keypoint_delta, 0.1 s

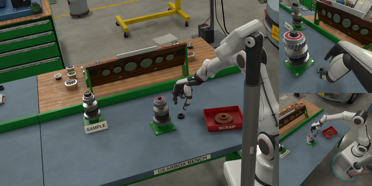R 91 1157 1695, -26 95 -19, -58 0 82, 34, tips 21 29 176, 22 105 178, 9 62 105, -14 57 94, -30 55 84. Base. Camera 1249, -6 53 85, 99 12 0

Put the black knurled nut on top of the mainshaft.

R502526500498499495495499504t500500500i500500500m500500500r500500500l500500500 B500500500
